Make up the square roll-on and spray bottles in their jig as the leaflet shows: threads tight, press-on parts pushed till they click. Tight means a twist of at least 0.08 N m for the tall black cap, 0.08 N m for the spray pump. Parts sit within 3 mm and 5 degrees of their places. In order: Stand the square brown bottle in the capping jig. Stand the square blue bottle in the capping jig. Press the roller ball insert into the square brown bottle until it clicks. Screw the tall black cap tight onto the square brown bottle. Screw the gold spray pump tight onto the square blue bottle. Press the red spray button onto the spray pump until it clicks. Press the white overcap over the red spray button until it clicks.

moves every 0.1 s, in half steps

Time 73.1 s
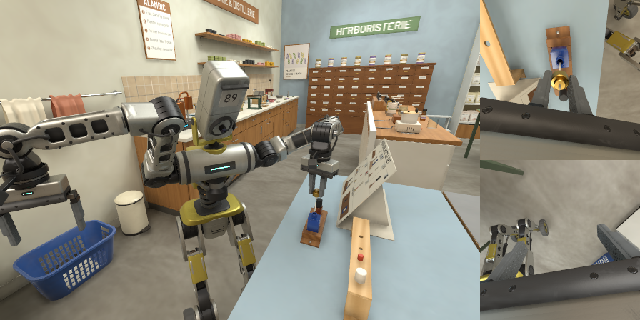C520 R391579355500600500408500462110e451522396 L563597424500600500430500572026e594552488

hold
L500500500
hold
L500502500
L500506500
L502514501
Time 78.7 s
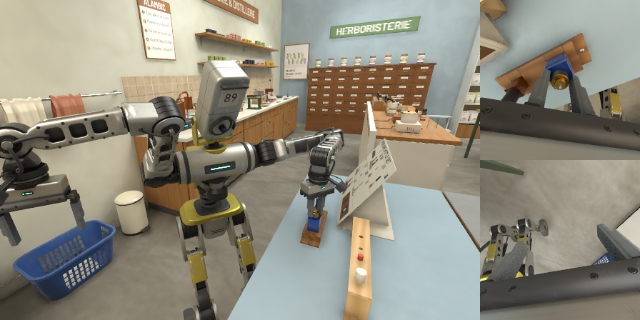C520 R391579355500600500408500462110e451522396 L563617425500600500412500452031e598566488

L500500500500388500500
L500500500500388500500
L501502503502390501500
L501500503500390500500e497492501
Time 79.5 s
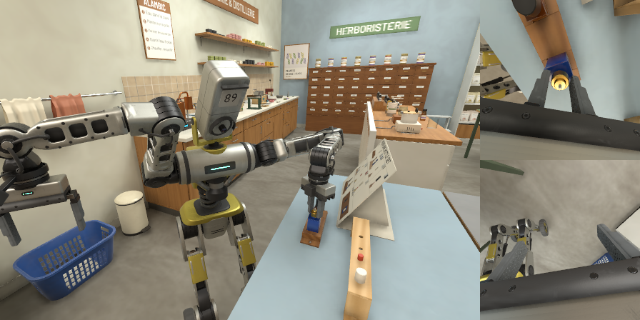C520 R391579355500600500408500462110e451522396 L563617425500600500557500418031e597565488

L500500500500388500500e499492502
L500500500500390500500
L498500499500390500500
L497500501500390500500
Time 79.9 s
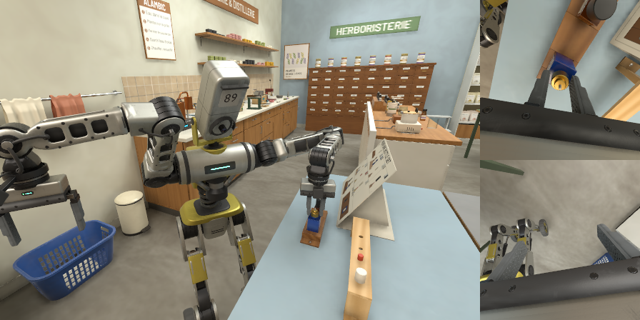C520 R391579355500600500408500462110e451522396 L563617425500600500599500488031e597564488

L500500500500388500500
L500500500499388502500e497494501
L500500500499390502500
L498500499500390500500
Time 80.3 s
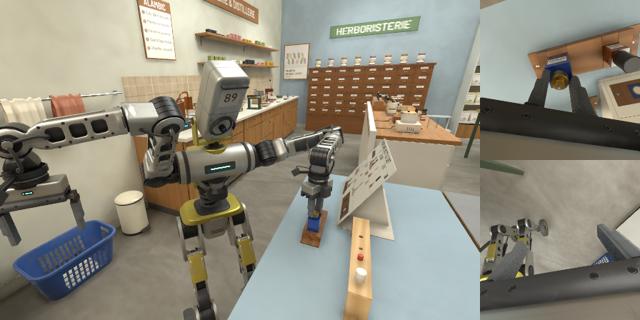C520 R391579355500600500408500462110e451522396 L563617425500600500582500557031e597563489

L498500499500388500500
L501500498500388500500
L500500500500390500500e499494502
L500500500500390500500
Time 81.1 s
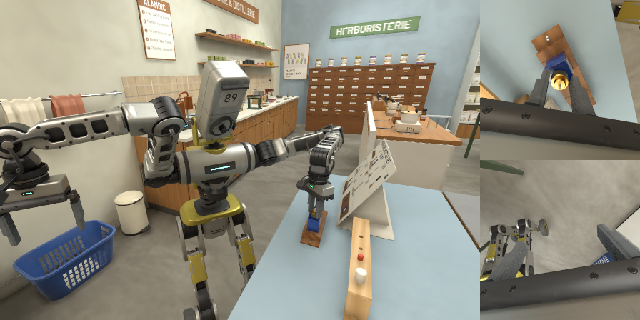C520 R391579355500600500408500462110e451522396 L563617425500600500463500593031e597563488

L500500500500500500487
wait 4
L500500500500500500492
hold
hold
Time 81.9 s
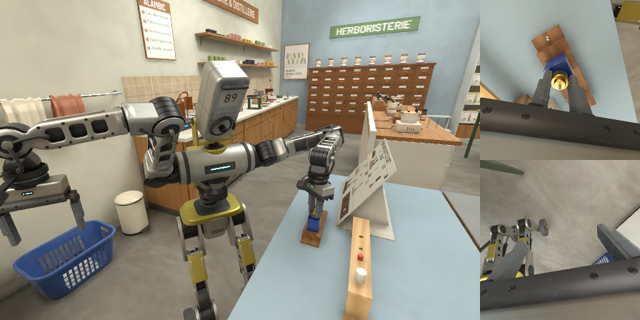C520 R391579355500600500408500462110e451522396 L563617425500600500463500593026e597563488

L500500500500546500500e501498503
L499500502500594500500
L499502502500610500500
L500502500500610500500e501500503
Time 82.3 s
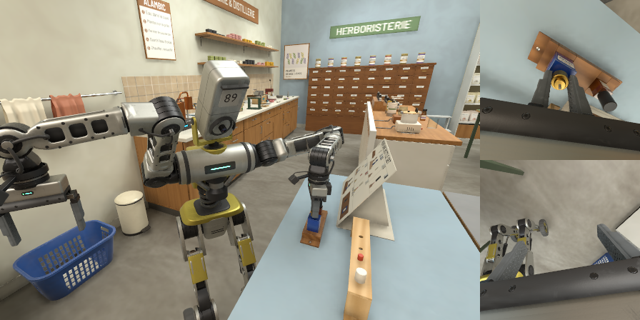C520 R391579355500600500408500462110e451522396 L563617425500600500527500596026e597563488

L500502500500610500500
L500502500500610500500
L502502501500612500500
L502502501500612500500e501504503
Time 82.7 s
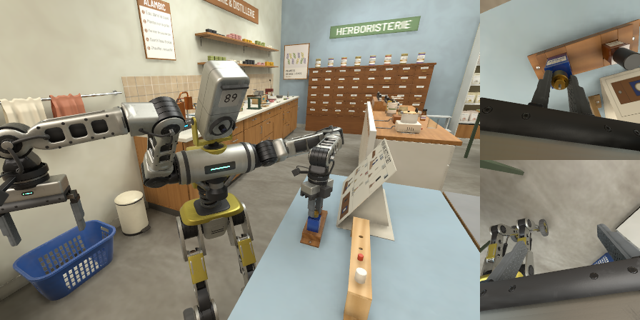C520 R391579355500600500408500462110e451522396 L563617425500600500590500544026e597564488

L500500500500610500500
L500502500500610500500
L500502500500612500500e500500500
L500500500500612500500
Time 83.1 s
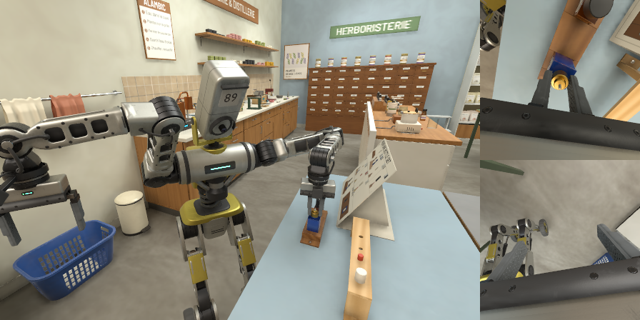C520 R391579355500600500408500462110e451522396 L563617425500600500593500463026e597564488

L500502500500612500500
L501502498500610500500
L501502498500610500500e498496499
L500502500500610500500
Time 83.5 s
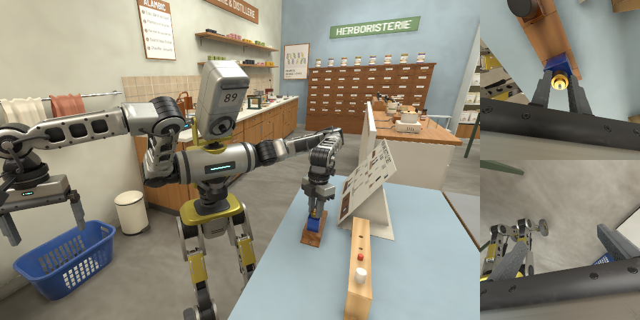C520 R391579355500600500408500462110e451522396 L563617425500600500535500406026e597564488

L500500500500612500500
L500502500500612500500
L500502500500610500500
L500502500500610500500
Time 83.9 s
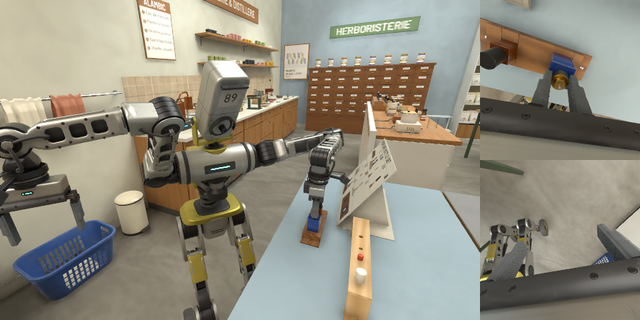C520 R391579355500600500408500462110e451522396 L563618425500600500453500411026e598565488

L498502499500612500500e499496497
L498502499500612500500
L498502499500610500500
L500502500500610500500
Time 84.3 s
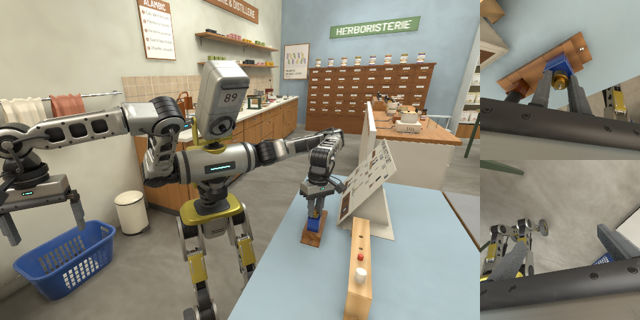C520 R391579355500600500408500462110e451522396 L563618424500600500406500465026e598565488

L500502500500612500500e498496499
L500500500500604500510
L500500500500564500506
L500500500500522500500
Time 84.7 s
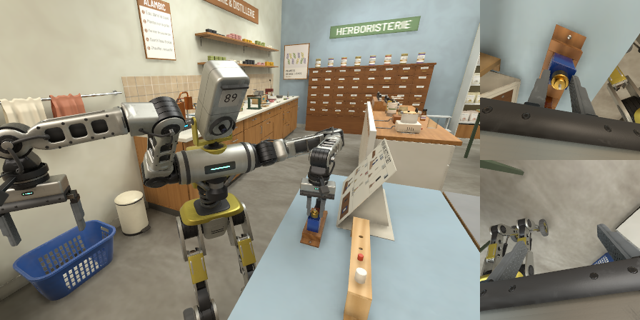C520 R391579355500600500408500462110e451522396 L563618425500600500406500535032e598565488

hold
hold
hold
L500500500500454500500
L500500500500408500500
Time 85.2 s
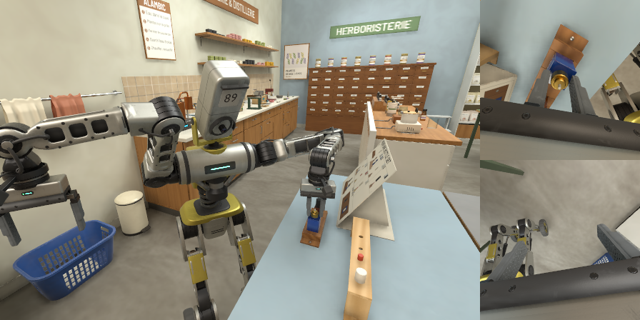C520 R391579355500600500408500462110e451522396 L563618424500600500401500512032e598565488

L502500501500390500500
L502500501500388500500
L500500500500388500500e499494502
L500500500500390500500
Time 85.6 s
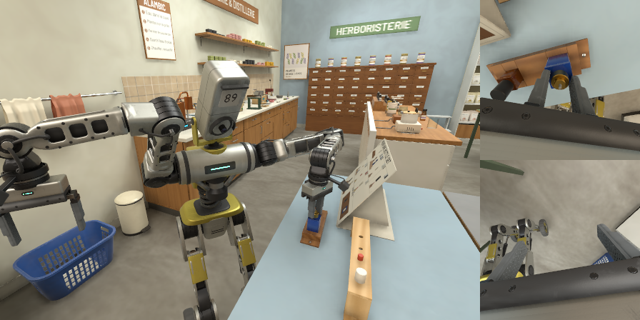C520 R391579355500600500408500462110e451522396 L563618425500600500425500434032e598565488

L500500500500390500500
L502502501500388500500
L502500501500388500500e499496502
L500500500500390500500
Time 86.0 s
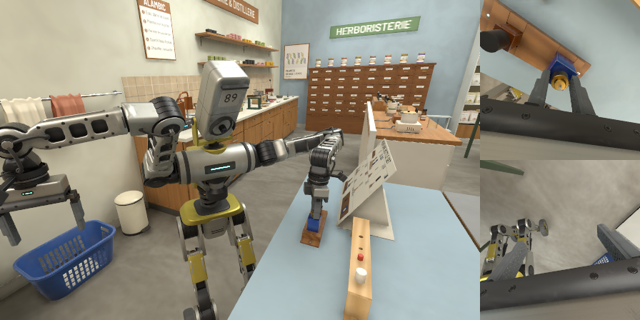C520 R391579355500600500408500462110e451522396 L563618425500600500499500400032e597565488

L499500502500390500500
L499500502500390500500
L500500500500390500500e498492499
L500500500500388500500
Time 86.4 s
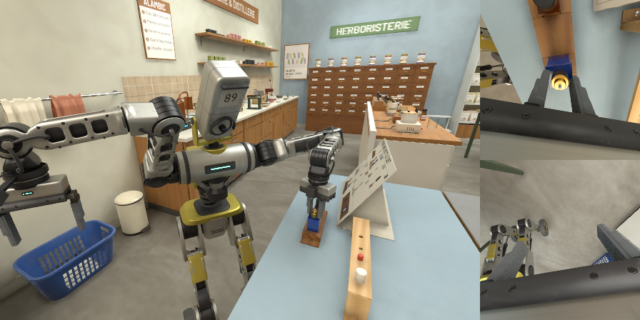C520 R391579355500600500408500462110e451522396 L563618425500600500565500424032e597565488

L500500500500388500500
L499500502502390501500
L499500502500390500500e498494499
L498500499500388500500
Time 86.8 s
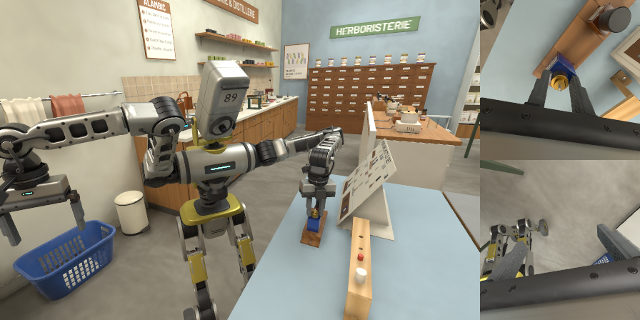C520 R391579355500600500408500462110e451522396 L563618425501600500600499509032e597564488

L498500499499388502500
L498500499499390502500
L500500500500390500500e498494499
L500500500500390500500
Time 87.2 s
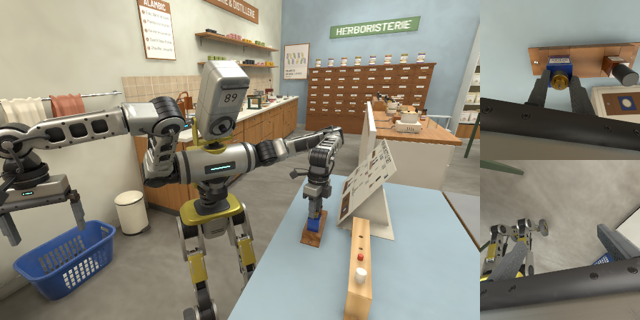C520 R391579355500600500408500462110e451522396 L563618425500600500560500580032e597563488

L498500499500388500500
L500500500500388500500
L501500498500390500500e498492499
L501500498500398500500
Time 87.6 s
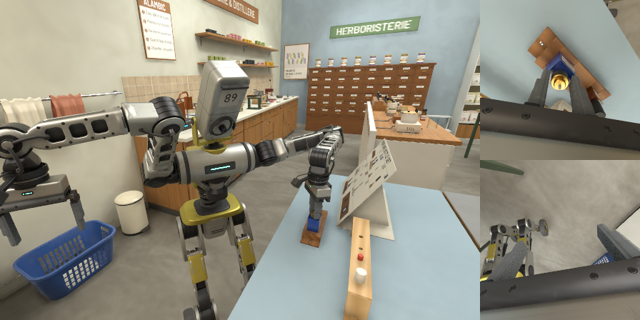C520 R391579355500600500408500462110e451522396 L563618425500600500482500598032e597563488

L500500500500436500500
L500500500500476500500
hold
L500500500500500500487
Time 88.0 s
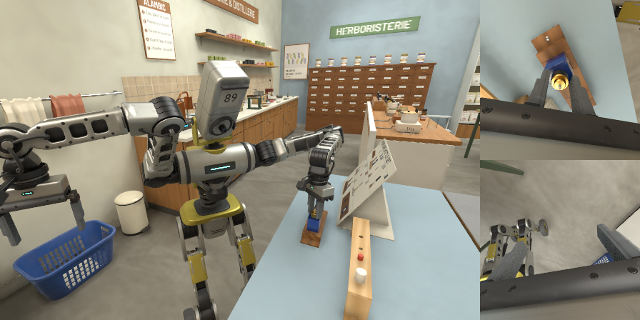C520 R391579355500600500408500462110e451522396 L563618425500600500463500593032e597562488

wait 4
L500500500500500500492
hold
hold
L500502500500548500500
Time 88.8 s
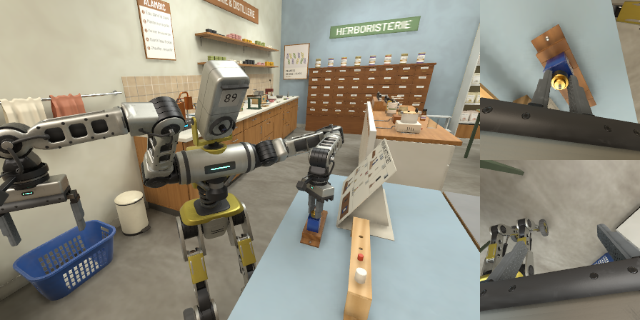C520 R391579355500600500408500462110e451522396 L563618425500600500467500594026e597562488

L500502500500594500500
L499502502500610500500e500502500
L499504502500610500500
L500504500500610500500
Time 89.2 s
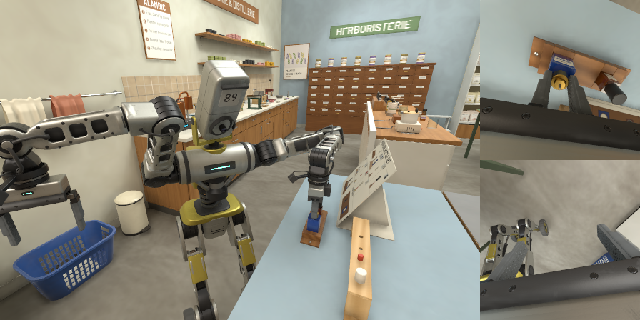C520 R391579355500600500408500462110e451522396 L563618425500600500537500593026e597563488

L500506500500610500500e501502503
L500506500500612500500
L500506500500612500500
L502506501502610501500
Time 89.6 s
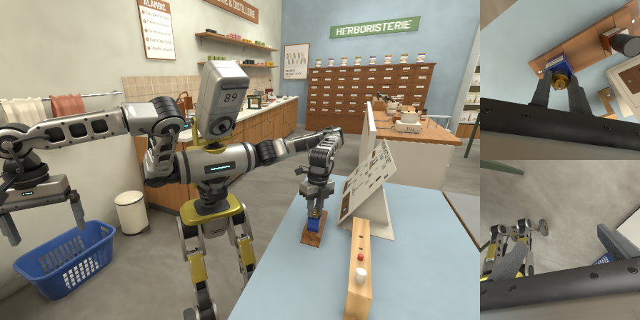C520 R391579355500600500408500462110e451522396 L563618425500600500597500524026e597564488

L502506501502610501500e500502500
L500506500500612500500
L500506500500612500500
L500506500500610500500
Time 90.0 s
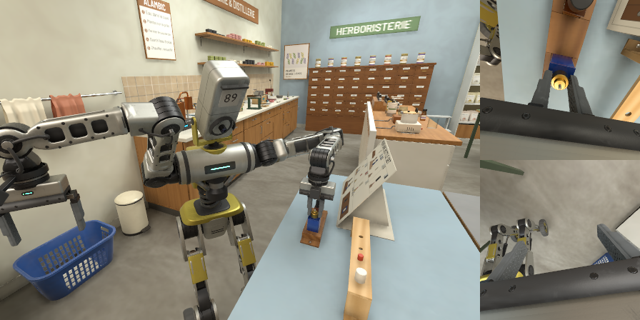C520 R391579355500600500408500462110e451522396 L563618425500600500583500444026e597565488

L500506500500610500500e500500500
L500506500500612500500
L500506500500612500500
L500506500500610500500
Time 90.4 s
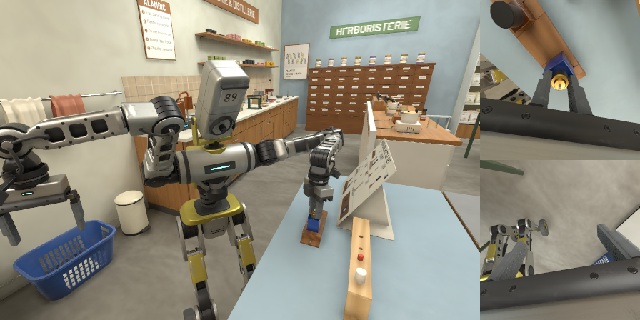C520 R391579355500600500408500462110e451522396 L563618425500600500514500401026e598565488

L500506500500610500500e498496496
L500506500500612500500
L500506500500612500500
L500506500500610500500
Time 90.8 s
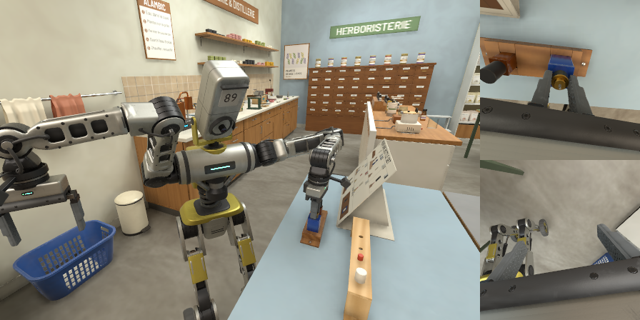C520 R391579355500600500408500462110e451522396 L563618425500600500444500417026e598565488

L498506499500610500500
L498506499500612500500e499496497
L498506499500612500500
L500504500500612500500
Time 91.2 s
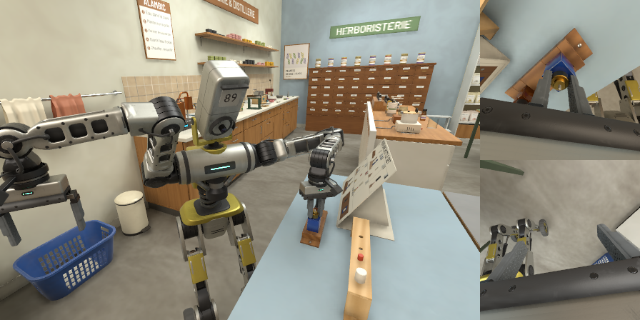C520 R391579355500600500408500462110e451522396 L563619424500600500400500496026e598565488

L499504502500604500500
L500502500500566500500
L500502500
L500502500500504500500
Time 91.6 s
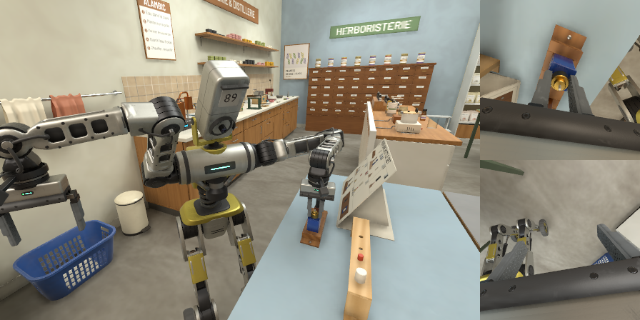C520 R391579355500600500408500462110e451522396 L563619424500600500406500534026e598566488

hold
L500502500500500500515
hold
hold
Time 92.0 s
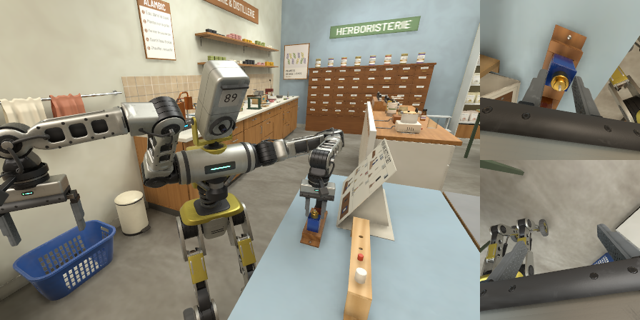C520 R391579355500600500408500462110e451522396 L563619425500600500406500535041e598566488

hold
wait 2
L500474500
L501448494500498500497
L510442468500488500500e497466475
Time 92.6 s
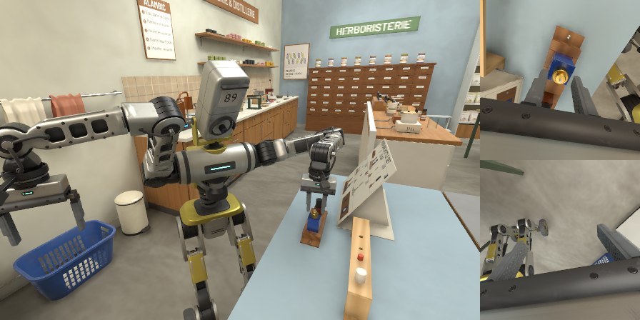C520 R391579355500600500408500462110e451522396 L563612423500600500406500533038e598565487

L520452437500476500500e495456450
L528470412500468500500e491458429
L532486398500468500500e489466418
L532492393500468500500e484470415
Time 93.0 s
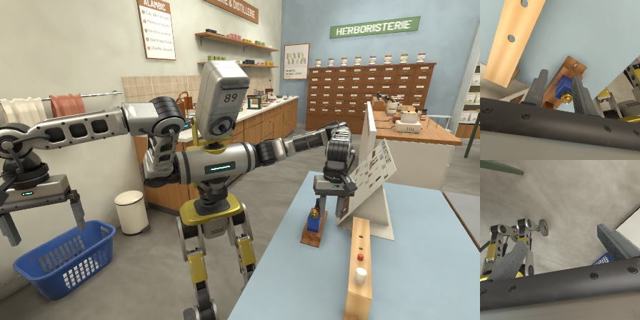C520 R391579355500600500408500462110e451522396 L569606404500600501401500511038e596556473

L533492391500468500496e477474414
L535494392498468499500e473482413
L534496394498468499496e469488416
L530506408498470499500
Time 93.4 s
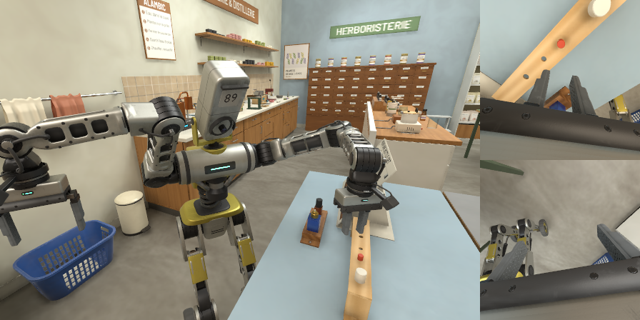C520 R391579355500600500408500462110e451522396 L575604383499600501401499489032e590551454

L523518427498474499500
L513524459498482499500
L507520485
L503512499
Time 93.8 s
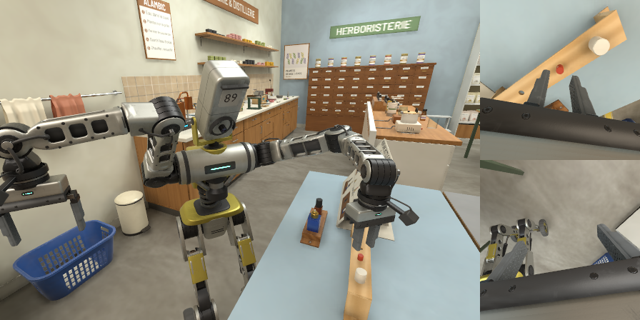C520 R391579355500600500408500462110e451522396 L579609373500600500403500476032e586553445

hold
hold
hold
L498520499500500500496
L497540501
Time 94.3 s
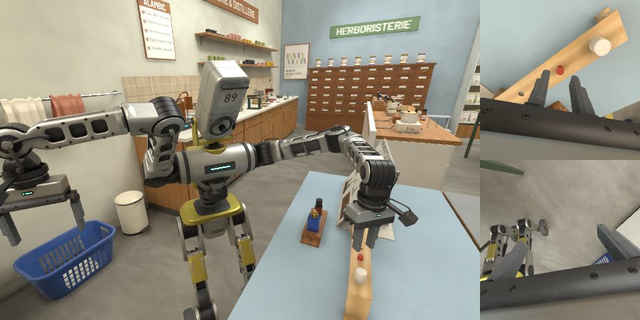C520 R391579355500600500408500462110e451522396 L578610373500600500403500476028e586554445

L499546502e504512498
L500538500
L500520500
L500508500
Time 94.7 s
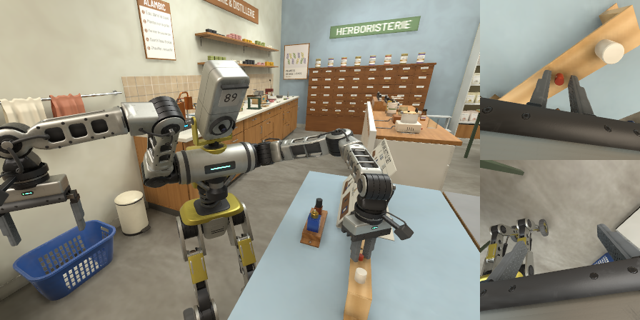C520 R391579355500600500408500462110e451522396 L578618373500600500403500476028e587556444

hold
L500500500500500500479
hold
hold
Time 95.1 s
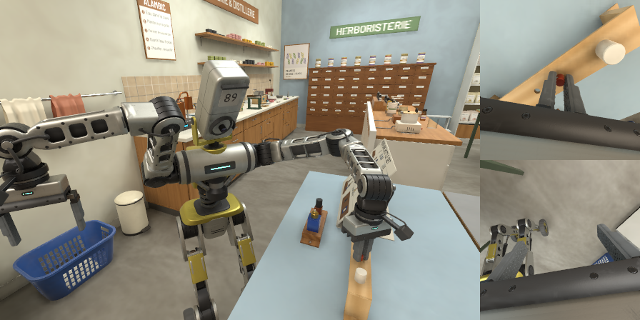C520 R391579355500600500408500462110e451522396 L578618373500600500403500476013e587557444

hold
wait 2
L499482506500480500500
L497468512500458500500
L492468525500436500500
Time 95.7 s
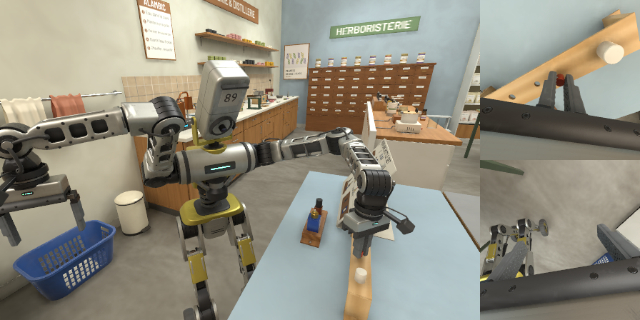C520 R391579355500600500408500462110e451522396 L578616374500600500406500466013e587555446

L488476539500420500500e507474535
L485482547500414500500
L482484552500412500500
L483488555502410501500
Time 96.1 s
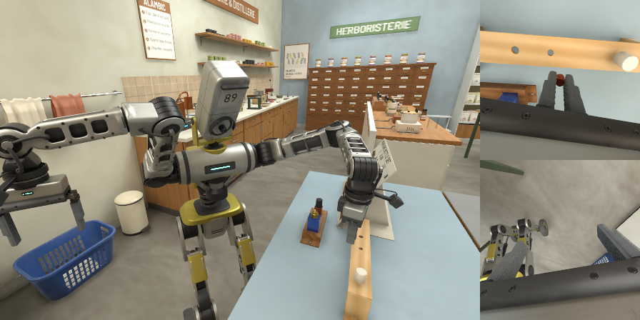C520 R391579355500600500408500462110e451522396 L575610384500600499448500415013e590551455

L485488556502410501500e509486547
L484488558502412501500e506484548
L482488557502412501500e508490549
L482490557502410501500e510502546
